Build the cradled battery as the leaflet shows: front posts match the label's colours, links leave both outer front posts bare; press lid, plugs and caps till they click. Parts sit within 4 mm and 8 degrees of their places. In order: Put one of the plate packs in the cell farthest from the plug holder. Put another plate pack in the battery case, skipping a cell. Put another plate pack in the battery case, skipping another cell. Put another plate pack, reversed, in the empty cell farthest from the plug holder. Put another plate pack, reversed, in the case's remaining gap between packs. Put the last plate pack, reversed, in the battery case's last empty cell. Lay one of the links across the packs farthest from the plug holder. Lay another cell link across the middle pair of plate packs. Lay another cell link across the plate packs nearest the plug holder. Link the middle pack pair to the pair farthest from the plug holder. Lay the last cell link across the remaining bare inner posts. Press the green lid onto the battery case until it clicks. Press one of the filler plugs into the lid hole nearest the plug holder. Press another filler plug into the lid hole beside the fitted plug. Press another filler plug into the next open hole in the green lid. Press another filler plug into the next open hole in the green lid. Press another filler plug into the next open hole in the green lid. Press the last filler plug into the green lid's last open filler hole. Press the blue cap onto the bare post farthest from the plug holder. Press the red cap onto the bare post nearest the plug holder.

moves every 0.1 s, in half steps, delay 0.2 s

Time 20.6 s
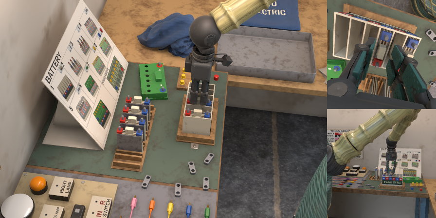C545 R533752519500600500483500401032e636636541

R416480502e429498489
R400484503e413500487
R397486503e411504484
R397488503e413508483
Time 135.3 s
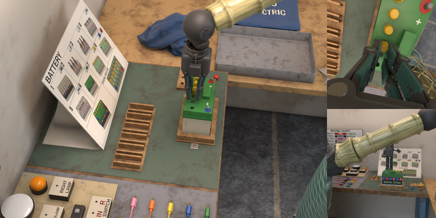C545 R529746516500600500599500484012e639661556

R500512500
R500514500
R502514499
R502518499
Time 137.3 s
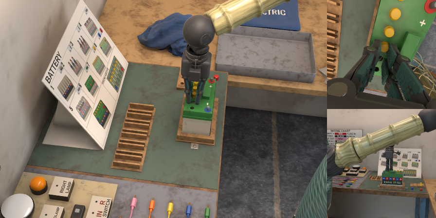C545 R529750516500600500599500484013e638663557

R500500500
R500492500
R500476500
R500466507500500500513
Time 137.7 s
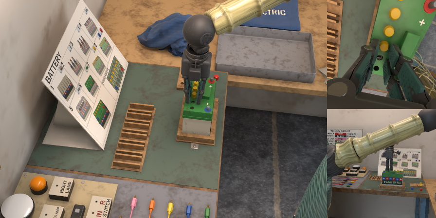C545 R529749516500600500599500484019e638662557

R501468521
R502480547e525510505
R504494580e534524512
R506506601e536530512
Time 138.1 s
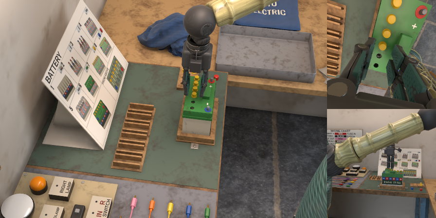C545 R529743522500600500599500484032e642662557

R507512607e534530512
R507518607e528530510
R505526604e521528510
R505540599e514530510
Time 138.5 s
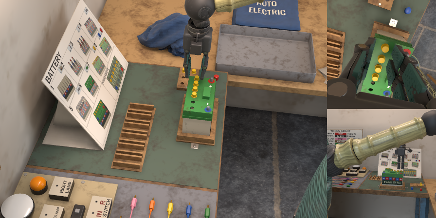C545 R531746544500600499599500484032e649669559

R505554597
R505562589
R506560582
R504556569
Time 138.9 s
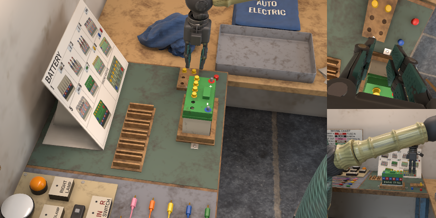C545 R533755563500600499599499484032e651673561

R502548547e497524507
R499538524
R498532508
R500520500
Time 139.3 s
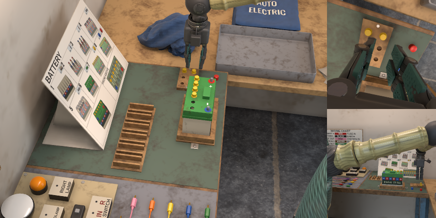C545 R534766576501600499599499484032e650679562

hold
hold
hold
R497508499501500502489
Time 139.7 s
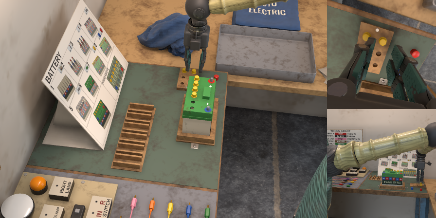C545 R534770577500600500599500484032e649680563

R496518498
R499528498
R499530498
R499524498
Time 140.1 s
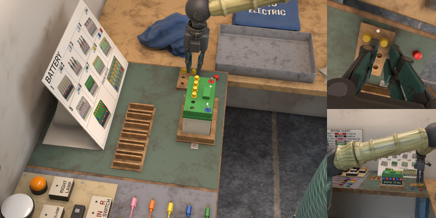C545 R534774577500600500599500484021e648681563

R499516498
R501508497
hold
hold
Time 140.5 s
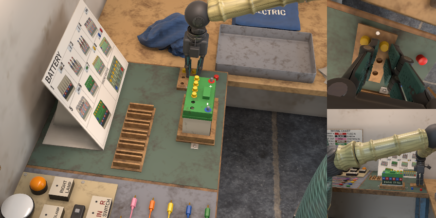C545 R534778577500600500599500484021e647682563

R499498498500500500479
hold
hold
hold
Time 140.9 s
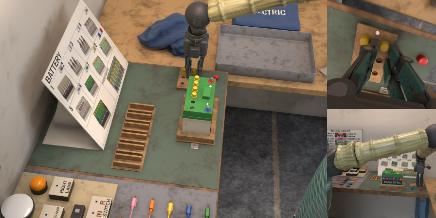C545 R534778577500600500599500484013e647682563

R500496500
R500484500e506504501
R500468496
R499452484
R498438468
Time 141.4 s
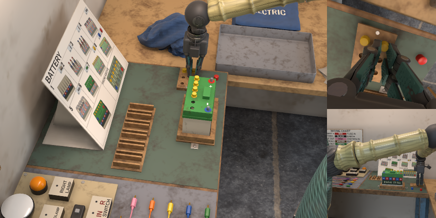C545 R534776577500600500599500484012e648682563

R496430446
R494426428e506472491
R494426421e502472492
R494428418e498466489
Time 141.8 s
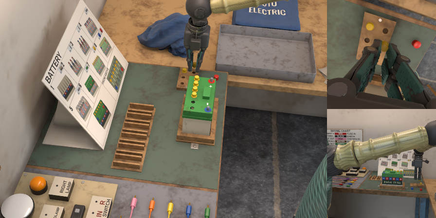C545 R533762568499600501599501484012e651676561

R494432413e495466489
R493440409
R493456404
R493474397
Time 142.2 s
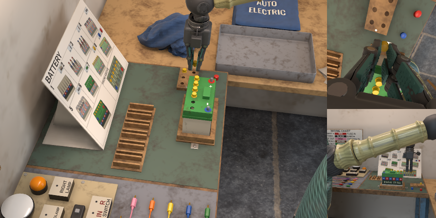C545 R532749553499600501599501484012e650671560

R491486391e468474492
R491492391e464478492
R493496397e462474489
R492500407e461476487
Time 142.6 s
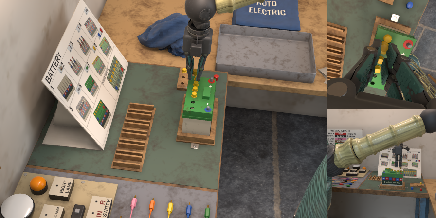C545 R530742528499600501599501484012e644662557

R494506432e468484492
R497514459e479496497
R500522481
R498526494
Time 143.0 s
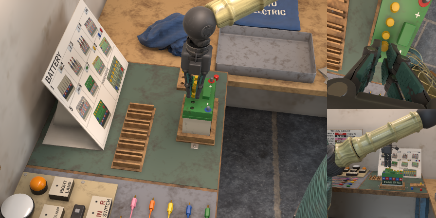C545 R528742512500600501599500484012e638658555

R499516498
hold
hold
R500504500
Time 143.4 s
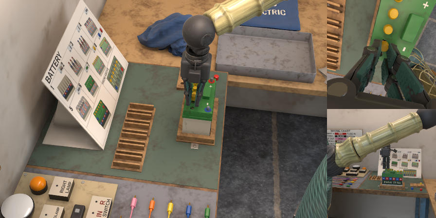C545 R528746510500600500599500484012e636659555

R499510498
R499514498
R499514498
R500518500
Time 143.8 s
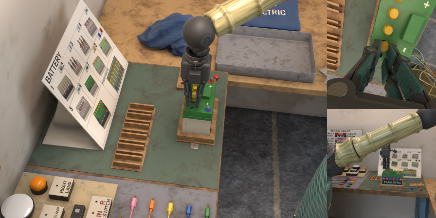C545 R528748510500600500599500484012e635660555

R500522500
R499522498
R499526498
R499528498
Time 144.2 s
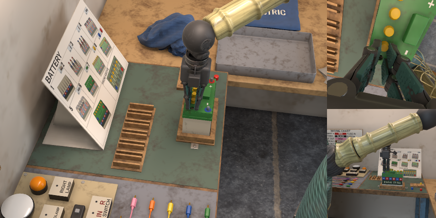C545 R528750510499600501599501484012e634660556

R500526500
R502516499
R502508499e504514507
R500500500e503510505
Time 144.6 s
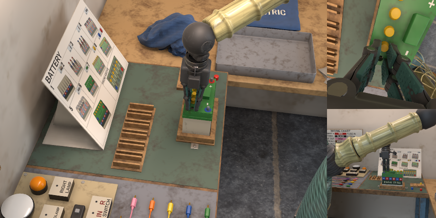C545 R528751510499600502599501484013e634660555

R499496498e501504502
R499494498
hold
hold
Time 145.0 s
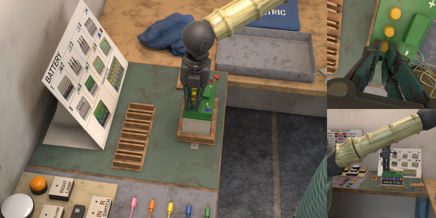C545 R528750510500600500599500484013e634661556

R499494498500500500510
R499494498500500500506
hold
hold
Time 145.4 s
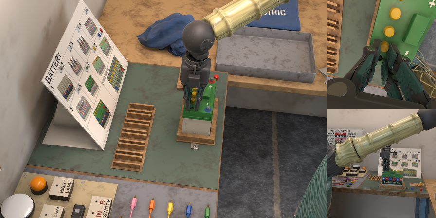C545 R528750510500600500599500484022e635661556

R502494499
R502478499
R499468506500500500513
R498468516
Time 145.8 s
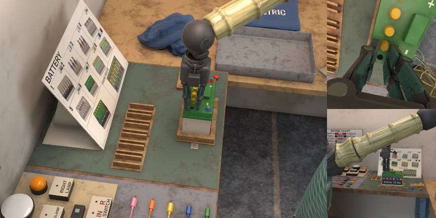C545 R528749510500600500599500484019e635660556

R497478543
R496490574e525520510
R495502596e525530513
R494508604e525528513
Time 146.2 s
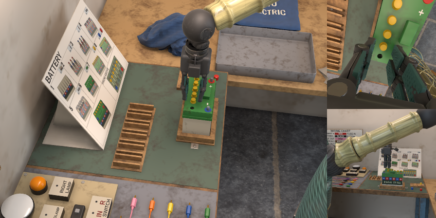C545 R528743514500600500599500484032e638659555

R494510604e518524510
R494510604e513522508
R495520603e508524509
R494532601e504526509
